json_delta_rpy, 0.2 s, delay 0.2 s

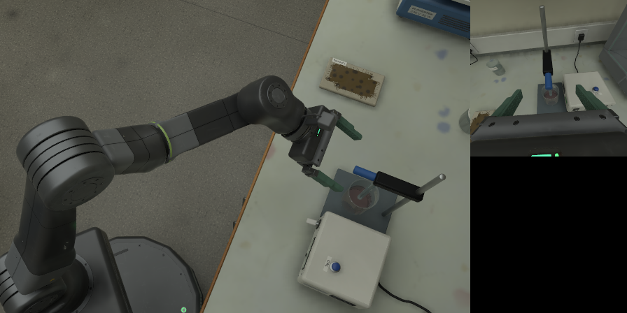R 17 -686 1145, -59 -57 -57, -69 72 0, 109. Camera -159 -365 2005, 30 -13 -95, -39 -92 0

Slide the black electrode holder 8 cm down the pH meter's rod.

{"arm": {"position": {"x": 9.8, "y": 9.7, "z": 10.0}, "grip": 1.00}}
